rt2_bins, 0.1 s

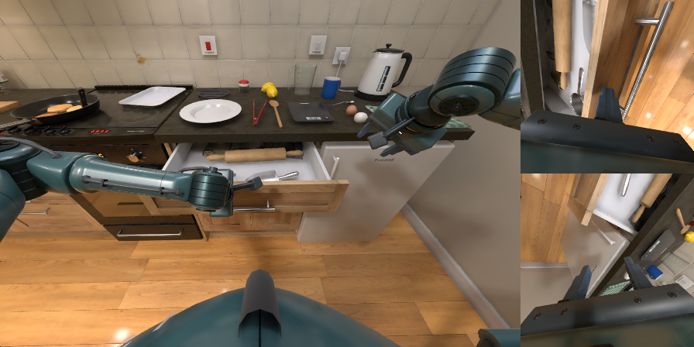R 482 -280 250, 63 -8 -78, 59 70 40, 60. L 463 92 86, 65 1 -76, -76 -1 -65, 0. Base. Head 0 41. Camera 113 0 472, 75 0 -66, 0 -100 0

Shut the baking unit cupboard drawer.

0 128 128 128 128 128 128 116 129 128 128 128 126 128 255 128 128 128 128 128
